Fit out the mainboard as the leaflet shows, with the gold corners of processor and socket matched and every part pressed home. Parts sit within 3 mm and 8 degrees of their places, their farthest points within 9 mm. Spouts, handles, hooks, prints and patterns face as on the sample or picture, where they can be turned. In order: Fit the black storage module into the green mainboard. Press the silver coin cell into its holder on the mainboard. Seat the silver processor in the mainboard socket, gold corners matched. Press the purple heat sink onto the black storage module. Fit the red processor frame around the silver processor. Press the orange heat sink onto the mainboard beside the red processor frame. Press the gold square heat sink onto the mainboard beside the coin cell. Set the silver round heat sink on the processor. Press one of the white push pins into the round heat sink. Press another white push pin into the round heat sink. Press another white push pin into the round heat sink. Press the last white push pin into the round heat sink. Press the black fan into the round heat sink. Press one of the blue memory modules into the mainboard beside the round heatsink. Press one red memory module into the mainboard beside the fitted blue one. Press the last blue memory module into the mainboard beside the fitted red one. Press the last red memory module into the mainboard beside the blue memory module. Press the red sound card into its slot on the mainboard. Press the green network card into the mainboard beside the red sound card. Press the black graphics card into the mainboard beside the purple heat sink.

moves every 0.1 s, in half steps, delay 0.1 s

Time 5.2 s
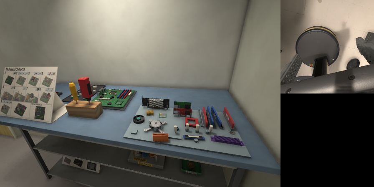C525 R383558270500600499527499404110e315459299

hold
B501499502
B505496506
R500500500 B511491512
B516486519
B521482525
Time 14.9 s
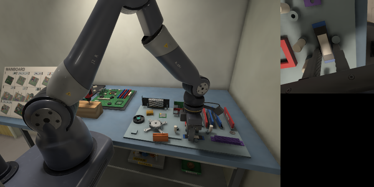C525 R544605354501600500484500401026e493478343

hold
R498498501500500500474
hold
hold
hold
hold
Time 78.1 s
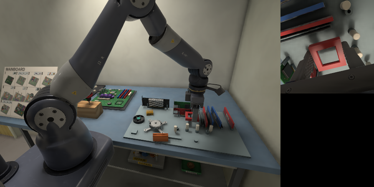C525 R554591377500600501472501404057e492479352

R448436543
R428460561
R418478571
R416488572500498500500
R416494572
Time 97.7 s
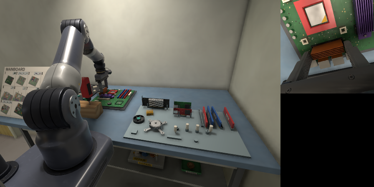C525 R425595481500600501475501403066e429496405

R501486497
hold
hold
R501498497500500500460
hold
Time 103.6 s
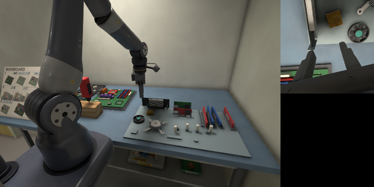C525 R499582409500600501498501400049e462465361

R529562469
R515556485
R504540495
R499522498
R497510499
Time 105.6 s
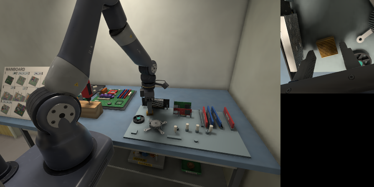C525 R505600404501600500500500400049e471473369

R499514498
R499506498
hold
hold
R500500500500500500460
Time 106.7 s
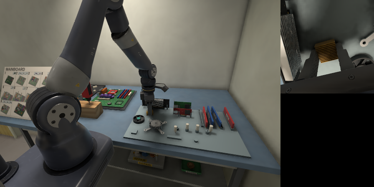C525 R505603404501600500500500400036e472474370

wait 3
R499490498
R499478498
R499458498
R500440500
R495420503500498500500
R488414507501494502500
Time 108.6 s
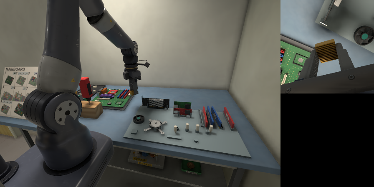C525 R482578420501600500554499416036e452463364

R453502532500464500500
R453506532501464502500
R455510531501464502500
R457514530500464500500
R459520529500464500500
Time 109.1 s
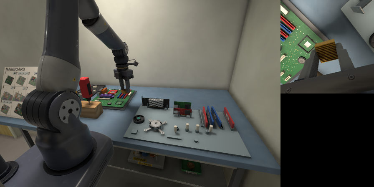C525 R470580429501600500579499439036e448465370

R460526528503464501500
R465534523503464501500
R470542520500464500500
R479550516500472500500
R485554510500480500500
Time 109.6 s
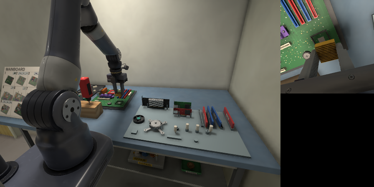C525 R461588435501600501594499466036e446469377

R492542502500490500500
R497524499
R501510497
R501504497
hold
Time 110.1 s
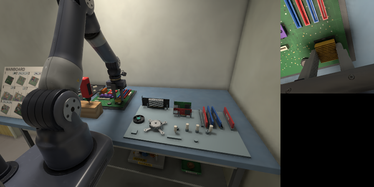C525 R458598437501600500597499475036e446474384

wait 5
R501498497
hold
hold
R501506497503498501500
R501512497
R499512498500498500500
R499510498
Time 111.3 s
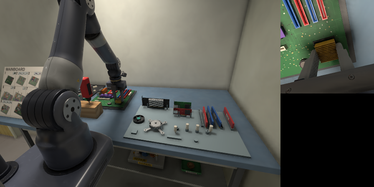C525 R459599437501600501597500476036e446475385

hold
hold
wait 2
R502500499500500500510
R502500499500500500506
hold
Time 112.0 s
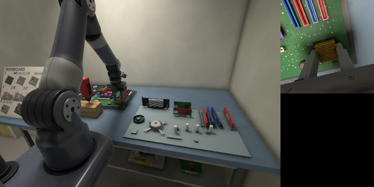C525 R458600437501600501597500476041e446475385

hold
hold
hold
R499486498
R501474497
R501480497
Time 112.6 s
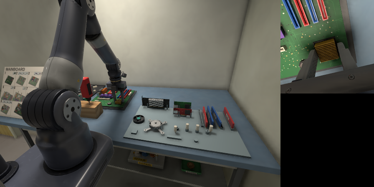C525 R459598437501600501597500476042e446474384

hold
R500498500
hold
R501498497500500500467
hold
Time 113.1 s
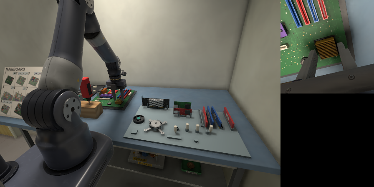C525 R459597437501600501597500476041e446473383

hold
hold
hold
hold
hold
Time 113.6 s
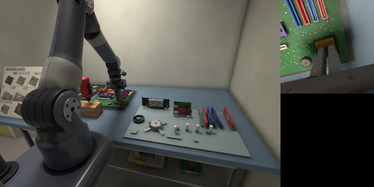C525 R459597437501600501597499476007e446473383

hold
R499500498
R499506498
R497510499
R499516498
R500520500
R500526500
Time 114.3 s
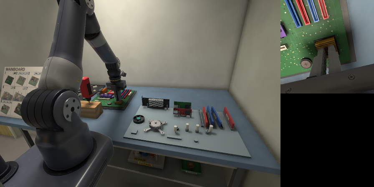C525 R458598437501600501597499476007e446474384

R499532498
hold
R501530497
R500518500
R500506500
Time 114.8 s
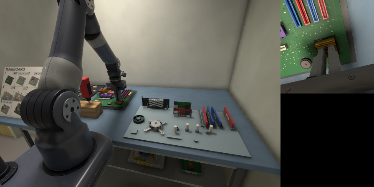C525 R458598437501600501597500476007e446474384

R500504500
hold
hold
R500490500
R500478500
R501480497
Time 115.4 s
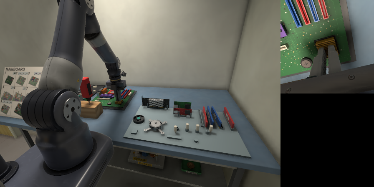C525 R458596437501600501597499476007e446473383

R501492497
hold
hold
R503490496502500499540
R505480493502500499540
R517470480500500500540
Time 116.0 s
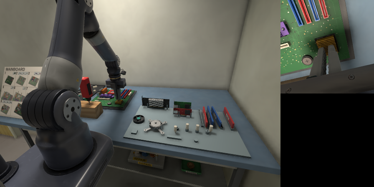C525 R458595437501600501597499476008e445472382

R529466464498498501540
R545468444501498502540
R559476428501498502537
R568484419500496500500
R569490416
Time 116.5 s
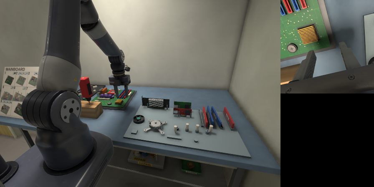C525 R470586423500600502598500478058e450465367

R569494416499496498500
R570498418
R570500418498496501500
R569500416498496501500
R569504416
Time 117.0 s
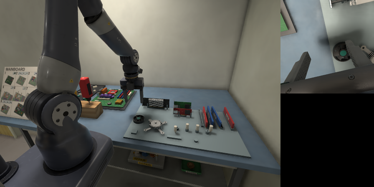C525 R489586400500600501598501482072e456462356

R570506418499496498500
R569510421
R563518426
R551528439497498499500
R538532457
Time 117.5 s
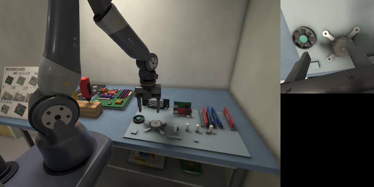C525 R507589379500600501599500484072e466463350

R520528478
R507520492
R501512497
hold
hold
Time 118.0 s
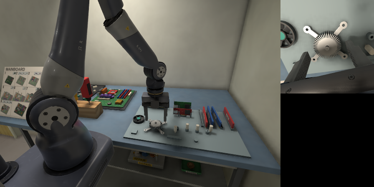C525 R511595374500600500599500485072e470465351

hold
hold
hold
R498502501
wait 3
R499506498
R498514496
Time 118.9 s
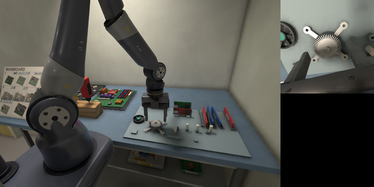C525 R510595374500600500599500485072e471465351

R498524496
R499530498
R500526500
R500516500
R500506500
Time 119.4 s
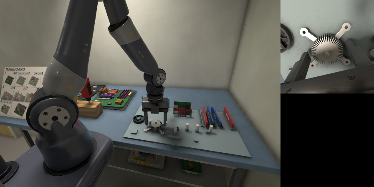C525 R510602374500600500599500484072e476469354

hold
hold
hold
R500500500500498500460
R500500500500498500460
R499500498500500500460
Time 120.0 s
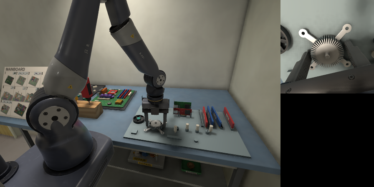C525 R510602374500600500599500485060e476469354

R499500498500500500460
R500500500500500500490
R500500500500500500490
R500500500500500500490
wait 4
R499490498
R497478499
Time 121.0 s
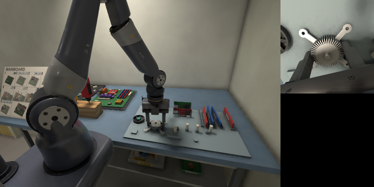C525 R510602374500600500599500485058e476469354

R497462504
R494444510
R482430525
R470426541
R457438559500498500500
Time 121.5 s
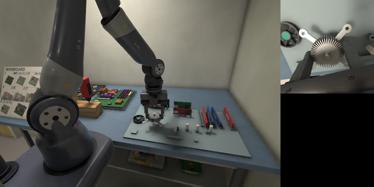C525 R507588378500600500599500485058e462462349

R449452575
R444470582503498501500
R443482585503498501500
R441490585501498502500
R439498586501498502500
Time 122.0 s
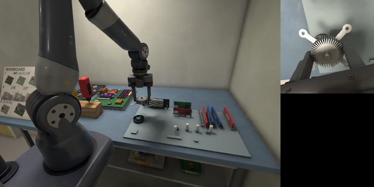C525 R493578399501600500599499487058e453460354

R440500588500498500500
R441500590500498500500
R440500588503498501500
R440502588503498501500
R440500588
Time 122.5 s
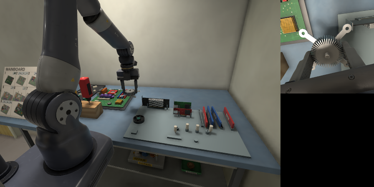C525 R476578424501600501599499489058e449464366

R439500586500496500500
R439500586
R439500586
R442500587503498501500
R442502587
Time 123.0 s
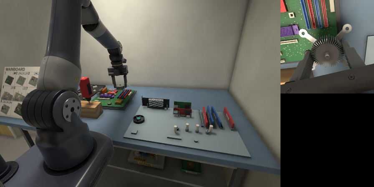C525 R460578448501600500600499491058e444472381

R443508585501498502500
R442516583
R446528578502498499500
R452540568502498499500
R467548549
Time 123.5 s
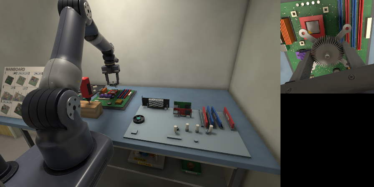C525 R444583471501600501600499493058e438486398

R481550528
R494536510
R498520501
R501508497
R501504497
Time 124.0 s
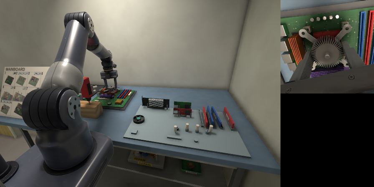C525 R440593477501600501600499493058e437492403

hold
hold
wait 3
R503496496
hold
hold
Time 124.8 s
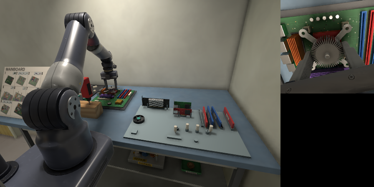C525 R440594477501600501600499493058e437492403

hold
R504504498
R504510498501500502500
R504514498
R501512497
R501512497
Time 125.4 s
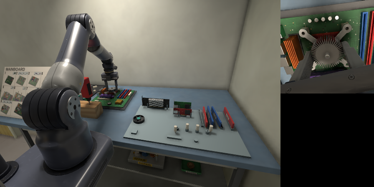C525 R441597477500600501600500493058e437493404

R501510497
hold
hold
R501502497
R501500497
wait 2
R501500497500500500510
R501500497500500500507
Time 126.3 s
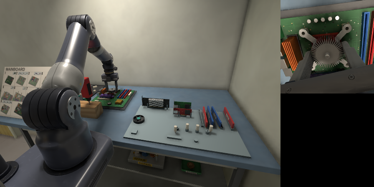C525 R441597477500600501600500493058e437494404

hold
hold
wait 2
R501488497
R501478497
R501472497
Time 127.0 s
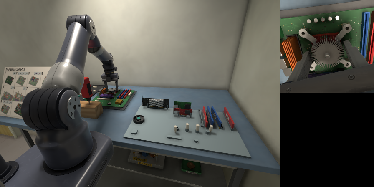C525 R441596477500600501600500493065e437493403

R502474499
R502482499
hold
hold
hold
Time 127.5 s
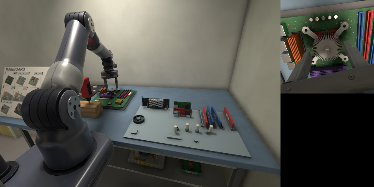C525 R441592477500600501600500493065e437491402

R501490497500500500460
R503480494
R510464485
R522454473
R537456451
R553462433
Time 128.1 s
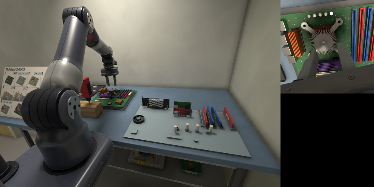C525 R444584473500600501600500493030e439484396

R561470423
R564480416
R566490415
R568494414
R566498415500502500500
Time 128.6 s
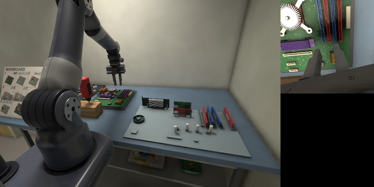C525 R461579451500600501600500493025e446472380

R564498416
R566498415
R568498414
R566500415
R564500416497502499500
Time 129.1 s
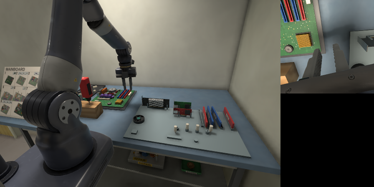C525 R479579428500600502600500492025e453465367

R564500416
R565498418
R567498417
R566500415
R564500416500502500500
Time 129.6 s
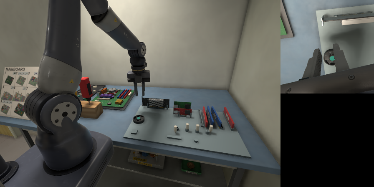C525 R497579405500600501600500491025e458462356

R565500418
R565500418
R567502417
R567506417
R565512418499502498500
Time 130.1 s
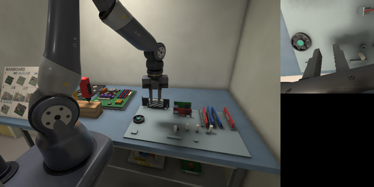C525 R515579382499600501600501491025e465462348

R563520422
R558528431
R543538448
R526544468
R512534485
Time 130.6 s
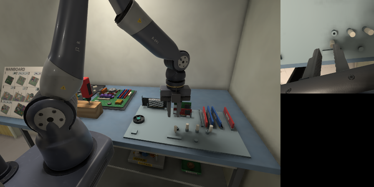C525 R530587364500600501599500490025e477467344

R504522495
R499510498
R500504500
hold
R498500501
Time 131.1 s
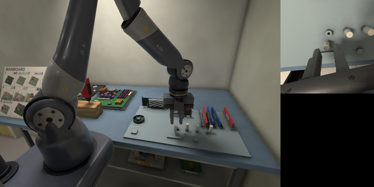C525 R531592363500600500599500490025e479468345

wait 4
R498500501
hold
R498500501
hold
hold
R496506497
R495514496
R497526495
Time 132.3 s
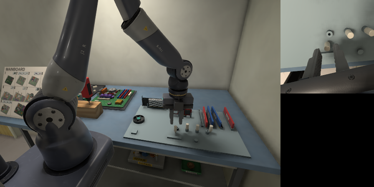C525 R530593363500600500599500490025e480469345

R499534498
R500528500
R500518500
R499508498499500498500
hold
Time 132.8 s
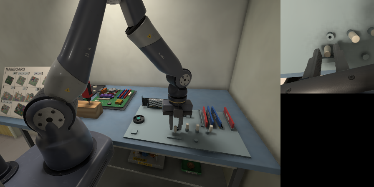C525 R530600362500600500599500490025e484472347

hold
hold
R500498500500500500475
hold
R500498500
